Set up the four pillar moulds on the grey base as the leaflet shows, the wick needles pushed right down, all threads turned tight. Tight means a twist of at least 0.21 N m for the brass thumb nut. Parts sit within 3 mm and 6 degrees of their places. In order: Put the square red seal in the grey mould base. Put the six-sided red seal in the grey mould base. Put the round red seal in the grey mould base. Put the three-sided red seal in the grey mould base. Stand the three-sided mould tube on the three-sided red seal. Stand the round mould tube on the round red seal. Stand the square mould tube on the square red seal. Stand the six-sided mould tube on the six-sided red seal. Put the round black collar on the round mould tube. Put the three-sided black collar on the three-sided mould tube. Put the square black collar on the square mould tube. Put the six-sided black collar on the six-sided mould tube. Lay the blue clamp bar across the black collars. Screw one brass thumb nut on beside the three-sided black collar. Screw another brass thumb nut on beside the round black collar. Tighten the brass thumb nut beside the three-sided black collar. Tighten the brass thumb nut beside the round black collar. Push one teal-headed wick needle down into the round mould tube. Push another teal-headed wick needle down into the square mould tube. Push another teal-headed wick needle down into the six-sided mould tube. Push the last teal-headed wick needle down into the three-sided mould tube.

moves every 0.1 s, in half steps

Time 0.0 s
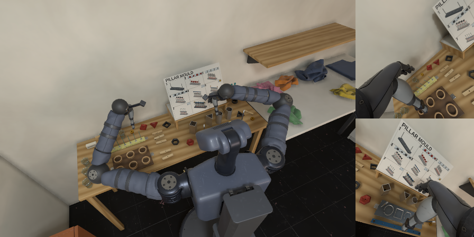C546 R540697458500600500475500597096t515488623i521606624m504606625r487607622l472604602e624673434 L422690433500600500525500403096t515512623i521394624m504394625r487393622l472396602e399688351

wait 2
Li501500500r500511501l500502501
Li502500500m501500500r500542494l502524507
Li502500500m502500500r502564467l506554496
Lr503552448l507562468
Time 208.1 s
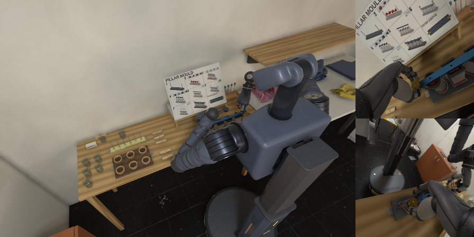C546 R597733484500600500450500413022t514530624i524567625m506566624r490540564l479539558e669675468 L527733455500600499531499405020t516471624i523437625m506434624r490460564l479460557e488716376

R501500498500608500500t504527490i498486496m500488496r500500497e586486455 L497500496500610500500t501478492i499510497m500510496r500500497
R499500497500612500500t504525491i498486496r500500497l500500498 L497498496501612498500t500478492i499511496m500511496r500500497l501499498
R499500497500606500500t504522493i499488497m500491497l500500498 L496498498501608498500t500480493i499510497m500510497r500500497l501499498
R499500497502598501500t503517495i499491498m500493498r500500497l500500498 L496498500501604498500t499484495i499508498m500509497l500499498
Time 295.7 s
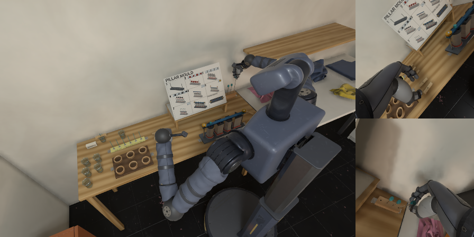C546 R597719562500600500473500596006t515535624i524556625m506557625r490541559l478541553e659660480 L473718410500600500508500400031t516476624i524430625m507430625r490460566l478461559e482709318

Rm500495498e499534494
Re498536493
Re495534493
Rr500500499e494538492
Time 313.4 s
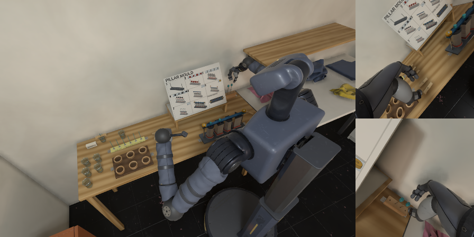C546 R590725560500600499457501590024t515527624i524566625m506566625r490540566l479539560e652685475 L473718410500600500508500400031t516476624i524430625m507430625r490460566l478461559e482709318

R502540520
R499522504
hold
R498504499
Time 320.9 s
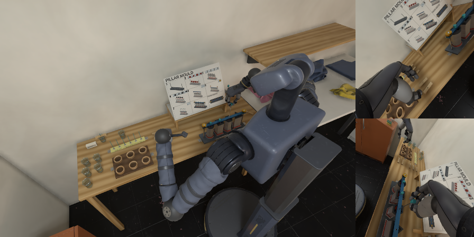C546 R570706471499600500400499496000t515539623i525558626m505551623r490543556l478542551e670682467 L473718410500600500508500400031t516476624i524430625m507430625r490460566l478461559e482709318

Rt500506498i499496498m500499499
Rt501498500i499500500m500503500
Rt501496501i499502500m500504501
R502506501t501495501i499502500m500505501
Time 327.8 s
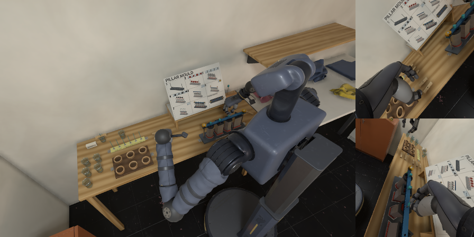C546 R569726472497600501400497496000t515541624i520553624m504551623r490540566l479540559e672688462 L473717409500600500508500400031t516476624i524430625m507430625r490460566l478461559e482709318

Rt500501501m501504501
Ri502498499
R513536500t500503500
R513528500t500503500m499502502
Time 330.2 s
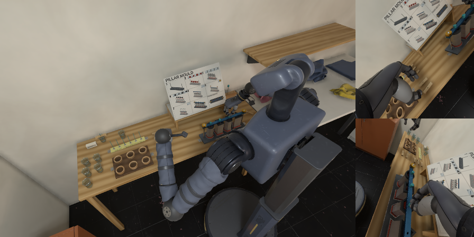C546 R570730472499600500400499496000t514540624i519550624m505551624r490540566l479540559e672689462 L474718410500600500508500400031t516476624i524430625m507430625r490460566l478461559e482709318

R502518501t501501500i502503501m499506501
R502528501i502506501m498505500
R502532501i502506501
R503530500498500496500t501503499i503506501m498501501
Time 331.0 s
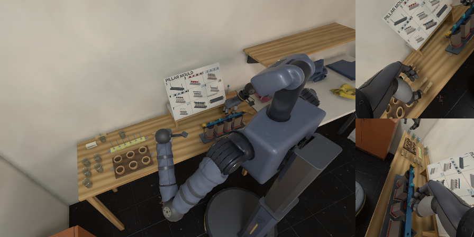C546 R569730472499600501400499496000t515541623i522550622m503554624r490540566l479540559e672689461 L474718410500600500508500400031t516476624i524430625m507430625r490460566l478461559e482709318

Rt502508498i498500501m501498499
R506516505498502496500t502504499i500500501m501499499
R510492513498506496500t501500500i501501500m500499500
R516470534498518499500t501497500i501502500m499500500
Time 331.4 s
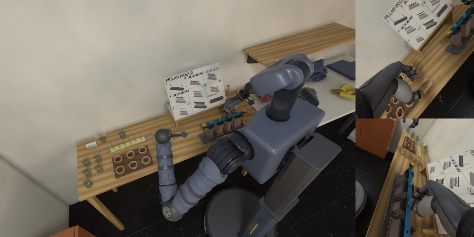C546 R571729474501600500400501499000t514541623i521551623m504554624r490540566l479540559e672689462 L473718410500600500508500400031t516476624i524430625m507430625r490460566l478461559e482709318

R526452563500536500500t500493500i501507500m499505500
R536448582500548500500t501489501i502512502m501511501
R537450593500552500500t501490501i502512502m502510500
R534460603500552500500t501493501i501508502m502507501
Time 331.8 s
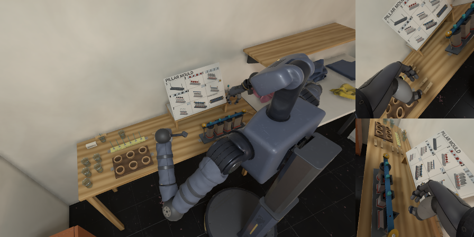C546 R578718492500600499406500534019t515530624i523563625m505564625r490540566l479540559e676681463 L474717410500600500508500400031t516476624i524430625m507430625r490460566l478461559e482709318

R528470614501552498500i501504501m502503500
R522480622501550498500t500498500
R516488625500548500500i500501500
R511496625502544501500i500501500
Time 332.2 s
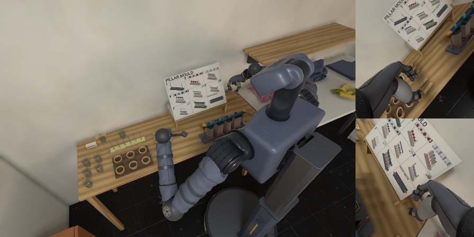C546 R583714519500600499425501566023t515528624i524566625m506566625r490540566l479540559e672681466 L473718410500600500508500400031t516476624i524430625m507430625r490460566l478461559e482709318

R505502626503540500500l500499500
R502508626501538498500
R501510628501538498500
R500520619501536498500
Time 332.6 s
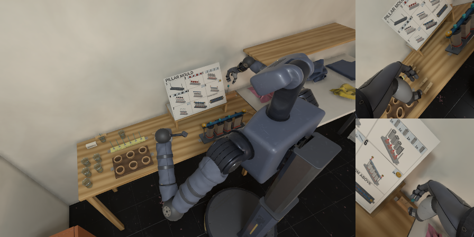C546 R584715546500600499447501585024t515528624i524566625m506566625r490540566l479539559e657685473 L473718410500600500508500400031t516476624i524430625m507430625r490460566l478461559e482709318

R498540600503530500500
R498556568503520500500
R499564533504510498500
R499554507
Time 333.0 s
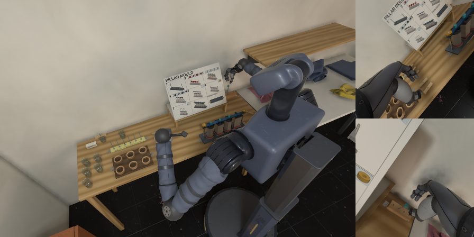C546 R584727559500600499459501591024t515528624i524566625m506566625r490540566l479539559e646687476 L473718410500600500508500400031t516476624i524430625m507430625r490460566l478461559e482709318

R500532497
hold
R498504499
hold
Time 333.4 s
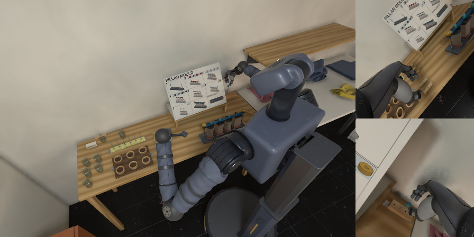C546 R583730558500600500458500591024t515528624i524566625m506566625r490540566l479539559e645689475 L473718410500600500508500400031t516476624i524430625m507430625r490460566l478461559e482709318

hold
hold
R500512500
R500526497
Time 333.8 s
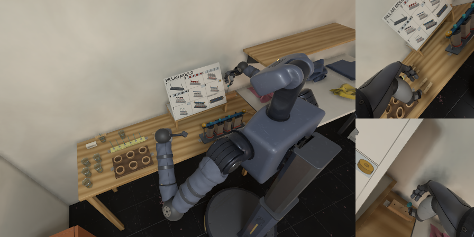C546 R584732558500600500458500591024t515528624i524566625m506566625r490540566l479539559e645689475 L473718410500600500508500400031t516476624i524430625m507430625r490460566l478461559e482709318

R500528497
R498522499
R500514500
R500508500
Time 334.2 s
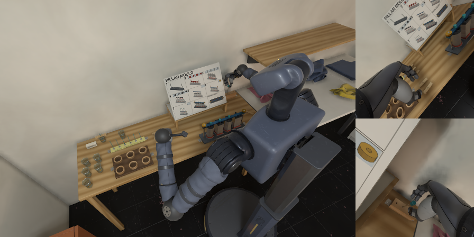C546 R583736558500600500458500591024t515528624i524566625m506566625r490540566l479539559e645691474 L473718410500600500508500400031t516476624i524430625m507430625r490460566l478461559e482709318

hold
hold
R500500500
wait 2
Rt500505500i500495500m500495500
R502500501
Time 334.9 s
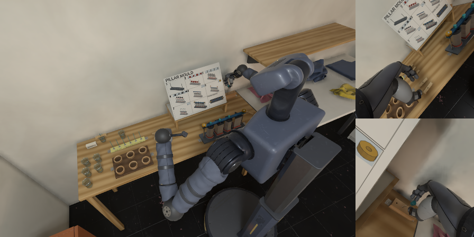C546 R583736558500600500458500591019t515530624i524564625m506564625r490540566l479539559e645691474 L473718410500600500508500400031t516476624i524430625m507430625r490460566l478461559e482709318

Ri500495500m500495500
R502500501t500504500i500495500m500495500
Rt500504500i500495500m500495500
Ri500495500m500495500
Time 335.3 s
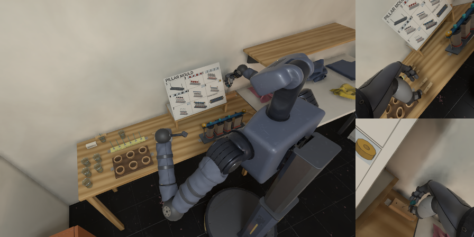C546 R584736558500600500458500591009t516534624i524558626m506558625r490540566l479539559e645691474 L473718410500600500508500400031t516476624i524430625m507430625r490460566l478461559e482709318

Ri500495500m500495500
Ri500499500m500499500
Rt500506498i499498499m500498498r500500499l500501499
Rt500510497i499498498m500497498r500500497l501500497
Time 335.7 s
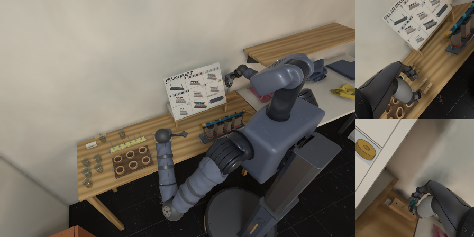C546 R584736558500600500458500591007t515535624i524557626m506557625r490540565l478539559e645691474 L473718410500600500508500400031t516476624i524430625m507430625r490460566l478461559e482709318

Rt500509497i499497498
R501494498i499495499m500495499r500500497l501501497
R500462497t501508498i499495499m499495498r500500497l501501497
R499428494499498502500
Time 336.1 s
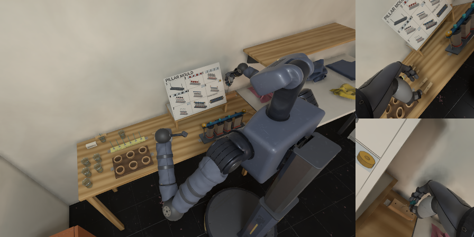C546 R584731558500600500458500591006t515535624i524556626m506556626r490540561l479540555e645690474 L473718410500600500508500400031t516476624i524430625m507430625r490460566l478461559e482709318

R500410474499490502500r500500497l500500498
R503412453498482499500
R504428426498474499500r500501497l500500498
R504442404500466500500e569478482
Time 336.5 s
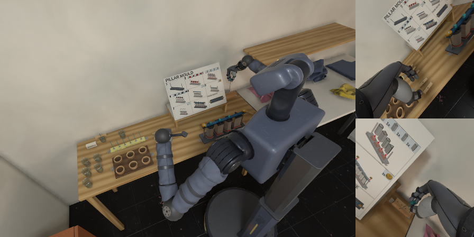C546 R584714546500600500445500583006t515535624i524556626m506556625r490540558l479540553e653686474 L473718410500600500508500400031t516476624i524430625m507430625r490460566l478461559e482709318

R504452394500460500500e572476479
R503456393497460500500r500501499l500501499e565474478
R502460390497460500500
R504464392497460500500
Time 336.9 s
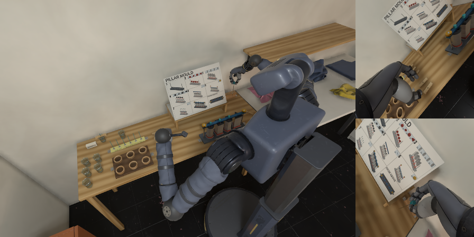C546 R585704523500600501423500564006t515535624i524556626m506556625r490541557l478541552e668680470 L473718410500600500508500400031t516476624i524430625m507430625r490460566l478461559e482709318

R503472399497462500500r499501499l500501500
R502478416499468502500
R501490449499480502500
R500498482
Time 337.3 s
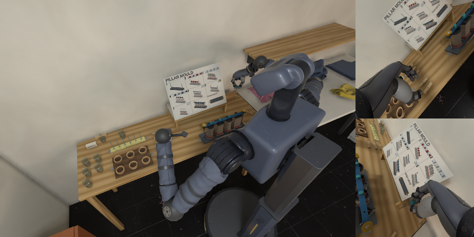C546 R585701508500600501412500548006t515535624i524556626m506556625r490542557l478542552e677675466 L474718410500600500508500400031t516476624i524430625m507430625r490460566l478461559e482709318

hold
hold
hold
Re490520500
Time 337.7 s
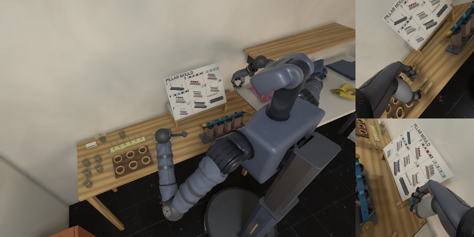C546 R585701508500600500412500548006t515535624i524556626m506556625r490542557l478542552e676675466 L473718410500600500508500400031t516476624i524430625m507430625r490460566l478461559e482709318

Re480542496
Re473552496
Re468552494
Re475538495
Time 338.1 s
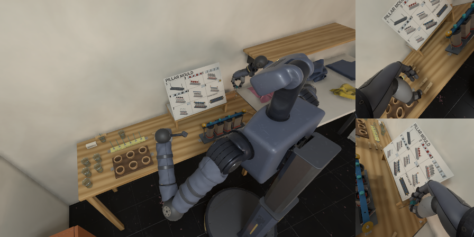C546 R585701508499600500412500548006t515535624i524556626m506556625r490542557l478542552e672685465 L473718410500600500508500400031t516476624i524430625m507430625r490460566l478461559e482709318

hold
hold
hold
hold
R501496464500486500500
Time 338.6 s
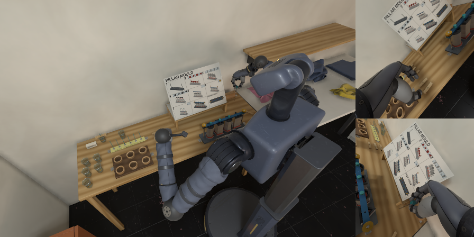C546 R585701508500600500412500548006t515535624i524556626m506556625r490542557l478542552e670687464 L473718410500600500508500400031t516476624i524430625m507430625r490460566l478461559e482709318

R503490427500474500500
R505488403500466500500
R504490394500462500500
R502504406498464499500e522502479
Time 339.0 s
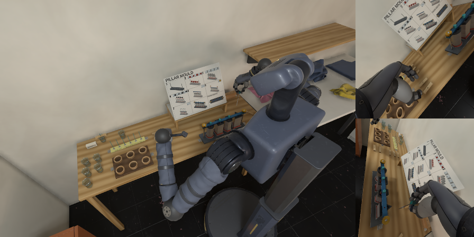C546 R586699489500600501403500526006t515535624i524556626m506556625r490542557l478542552e677684460 L474718410500600500508500400031t516476624i524430625m507430625r490460566l478461559e482709318

R501518426498472499500e515510479
R500516459
R500504487499496502500
hold
